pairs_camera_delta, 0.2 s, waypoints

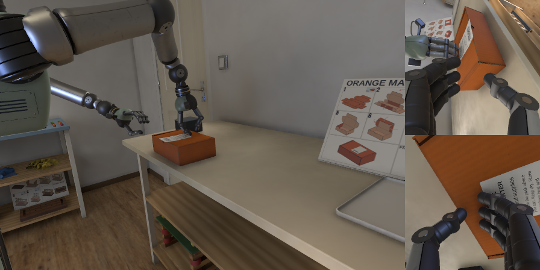R -42 -24 1048, 23 94 27, -95 27 -13, 16, tips 0 -17 145, 23 16 147, 0 16 147, -23 16 147. L -273 -38 1115, 83 38 -40, -31 92 23, 34, tips 0 26 145, 23 -25 147, 0 -25 147, -23 -26 147. Base. Camera 326, -7 -97 -24

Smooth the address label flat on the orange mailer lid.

R: position x=-22 y=+9 z=-16 rotation rx=+0.1 ry=+0.0 rz=-0.1 grip=+1 thumb thumb_x=+0 thumb_y=+0 thumb_z=+0 index index_x=+0 index_y=+0 index_z=-1 middle middle_x=+0 middle_y=+0 middle_z=+0 ring ring_x=+0 ring_y=+0 ring_z=+0 | L: position x=-1 y=-1 z=-2 rotation rx=+0.1 ry=+0.0 rz=-0.1 grip=+22 thumb thumb_x=+0 thumb_y=+13 thumb_z=+0 index index_x=+0 index_y=-12 index_z=+0 middle middle_x=+0 middle_y=-12 middle_z=+0 ring ring_x=+0 ring_y=-12 ring_z=+0 | base forward=+0 left=+0 turn_left=+0.0
